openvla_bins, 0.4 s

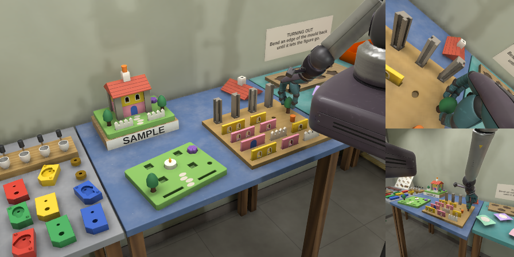R 352 -95 1329, 4 85 52, -47 -45 76, 27, tips 15 23 125, 24 64 126, 6 67 126, -9 40 66, -21 40 59. Base. Camera 671, -4 -85 -52

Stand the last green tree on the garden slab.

128 124 126 128 128 128 31 128 131 128 128 126 127 128 127 128 128 128 124 128 128 126 128 128 128
